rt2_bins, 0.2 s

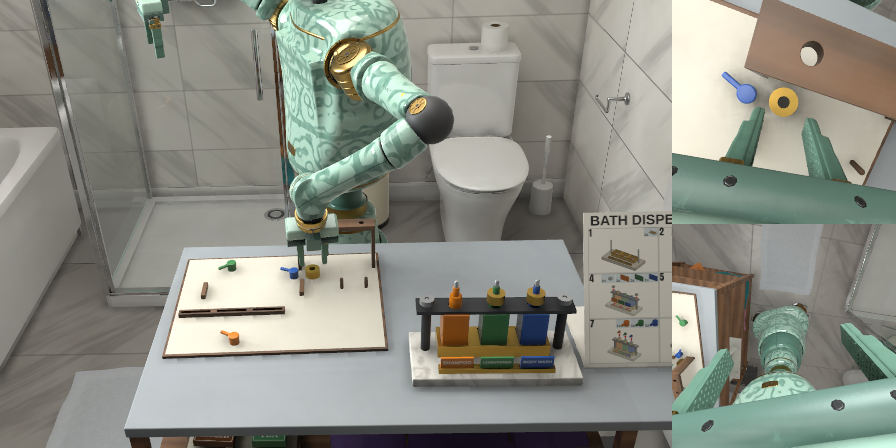R 443 -119 438, 0 0 -100, 0 -100 0, 110. L 236 397 67, -7 -26 -96, -97 26 0, 40. Base. Camera 669 1741 1032, -29 -80 -53, -93 36 -3

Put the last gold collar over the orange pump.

0 128 128 128 128 128 128 0 129 126 124 127 129 127 163 128 128 128
